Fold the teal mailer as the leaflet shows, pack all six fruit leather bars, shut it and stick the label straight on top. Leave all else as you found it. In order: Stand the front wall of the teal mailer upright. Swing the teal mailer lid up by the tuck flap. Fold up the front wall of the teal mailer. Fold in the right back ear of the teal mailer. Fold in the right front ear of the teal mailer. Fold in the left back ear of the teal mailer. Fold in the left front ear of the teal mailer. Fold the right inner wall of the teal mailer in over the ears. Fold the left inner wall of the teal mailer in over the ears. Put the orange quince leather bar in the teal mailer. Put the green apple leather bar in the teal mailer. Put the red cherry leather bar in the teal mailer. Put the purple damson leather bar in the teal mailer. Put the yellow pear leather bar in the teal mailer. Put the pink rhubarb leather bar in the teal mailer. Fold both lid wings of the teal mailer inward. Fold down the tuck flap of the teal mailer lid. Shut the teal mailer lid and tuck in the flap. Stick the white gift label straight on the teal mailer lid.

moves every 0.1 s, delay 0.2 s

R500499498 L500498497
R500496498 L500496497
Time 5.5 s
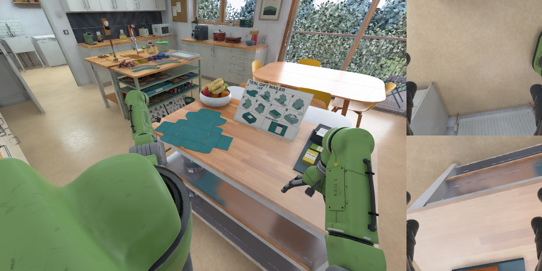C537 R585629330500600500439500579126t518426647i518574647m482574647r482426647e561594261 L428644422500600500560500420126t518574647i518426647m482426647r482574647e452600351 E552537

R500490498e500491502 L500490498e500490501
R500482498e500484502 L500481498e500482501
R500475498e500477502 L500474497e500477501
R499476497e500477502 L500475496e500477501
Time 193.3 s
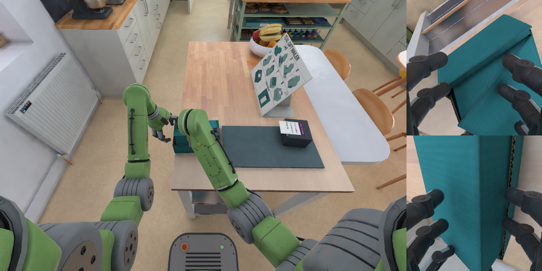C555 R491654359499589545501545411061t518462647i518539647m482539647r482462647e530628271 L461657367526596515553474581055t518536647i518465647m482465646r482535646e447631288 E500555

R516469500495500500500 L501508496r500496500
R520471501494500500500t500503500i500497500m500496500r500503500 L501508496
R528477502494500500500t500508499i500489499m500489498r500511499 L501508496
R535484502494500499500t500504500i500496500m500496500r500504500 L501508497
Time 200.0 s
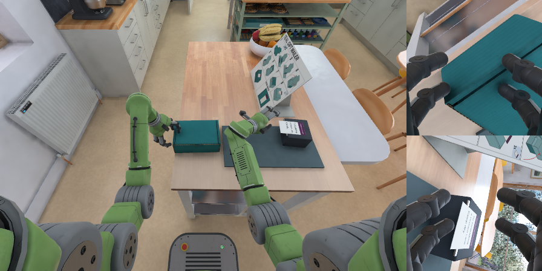C555 R577652381575534557527406521047t518468646i518531647m482531646r482468646e543633270 L461664365526595516553472580055t518536647i518465647m482465646r482536647e447635284 E500555

R502505499i500499500 L501492498
R504510499t500506499i500490498m500491499r500509499 L501479498t501497500i500501500r500499500
R505511499t500502500i500498500m500498500r500502500 L500472503497496501500t501500500m500501501
R505511498501500501500t500504500i500495500m500496500r500504500 L499475506497492502500t501500500i500503500m500502501r500497500
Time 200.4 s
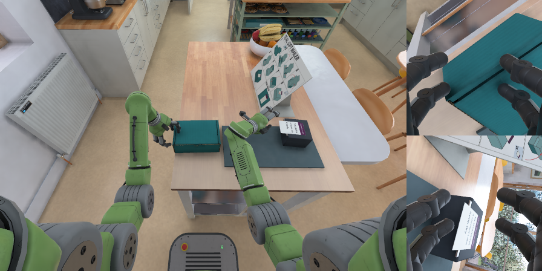C555 R577654381575534557527406521047t518468646i518531647m482531646r482468646e543633269 L461661364526595515553473580052t518532647i518465647m482465646r482536647e447634284 E500555

R505511497t500503501i500498501m500497501r500503501 L499479509496487503500t500496500i500504500m500504500r500495499
R505511498i500496500 L498483511494483504500t500490498i500513497m500512497r500487497
R505511498t500504500i500495500m500496500r500504500 L498486513494481505500t500498500i500504500m500504500r500496500
R504510499i500497499m500497499r500503499 L498487515494481505500t500493499i500511498m500512498r500489498
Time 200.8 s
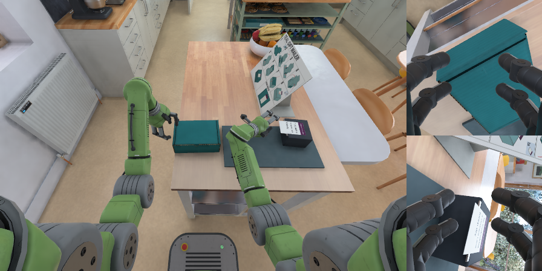C555 R579658381574534557528406521037t518473646i518526646m482527646r482473646e544634268 L461653367522597514544478587049t519532647i518467647m482467647r482533647e448628289 E500555

R502507499t500510497i500486496m500486496r500514496 L498487515495481505500t500501501i500499501m500499501r500501501
R501502499t500502500i500499500m500498500r500502500 L497487514495481505500t500496499i500505499m500505499r500494499
Rt500506499i500492498m500492498r500508498 L498488513495481505500t500488497i500516496m500516496r500484496
Rt500498502i500506502m500505502r500496502 L498487513495481504500t500497501i500502501m500503501r500498501
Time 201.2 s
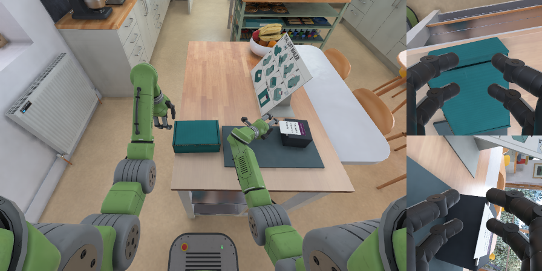C555 R581663380574534557528406521021t518480645i518517645m482518645r482482645e544635268 L459647374510599509515490598033t519525646i518476645m482476646r482524645e450618297 E500555

L497487513495481504500t500496499i500505499m500506499r500495499
Rt500497501 L497489512495483504500t500504502i500493503m500493503r500507503
L499493507497489503500
Li500496502
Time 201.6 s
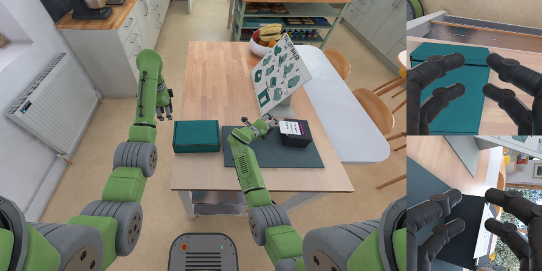C555 R581662381574534557528406521023t518480647i518519646m482519646r482481646e544635268 L458642379503600503491498600021t519519646i518482645m482483645r482518645e452608306 E500555

Rr500499500
hold
Le499482497
L500499499
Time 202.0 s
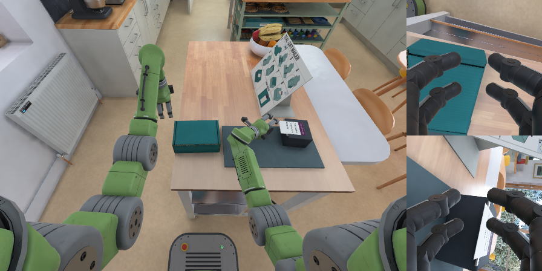C555 R581662380574534557528406521027t518479647i518521646m482521647r482479647e544635268 L458641381500600500481500598027t519521646i518478647m482478647r482522647e453604308 E500555

R504500499t500502500i500498500m500498500r500502500
R512499497t500505498i500493498m500492498r500508498
R518499496t500504500i500496500m500496500r500504500
R520498495t500502499i500497499m500497499r500503499
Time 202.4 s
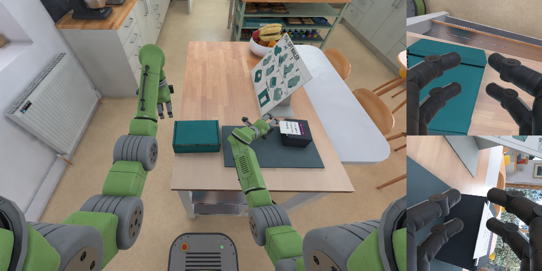C555 R582662380574534557528406521025t518480647i518521646m482520647r482480646e544635268 L458641381500600500481500598027t519521646i518478647m482478647r482522647e453604308 E500555

R515498496t500505499i500493498m500493498r500507498
R507499497t500500501i500500501m500499500r500501500
Rt500503499i500495499m500494499r500505499
Rt500498501i500503502m500504502r500496502
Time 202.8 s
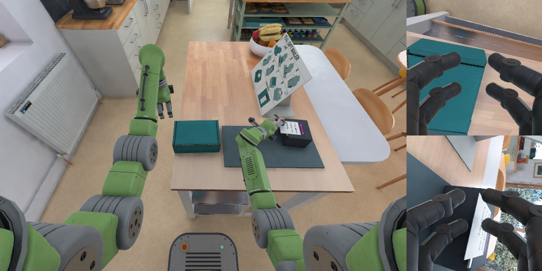C555 R589662379574535557528406521013t518485645i518514645m482514645r482486645e546636266 L458641381500600500481500598027t519521646i518478647m482478647r482522647e453604308 E500555

Rt500502500i500497500m500498500r500502500
Rt500500501i500501501m500501501r500499501
Rt500503501i500496501m500497501r500503501
Rt500504501m500497501r500503501
Rt500505500i500496500m500496500r500504500
Rt500506500i500494500m500495500r500505500
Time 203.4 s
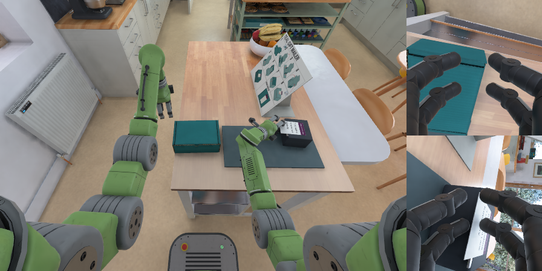C555 R589662379574534557528406521012t518486646i518514646m482513646r482487646e546636266 L458641381500600500481500598027t519521646i518478647m482478647r482522647e453604308 E500555

Rt500506500i500494500m500495500r500505500
Rt500505500i500495500m500495500r500505500
R500495499t500502499i500497499m500498499r500502499
R502488499t500505497i500492496m500492496r500508496
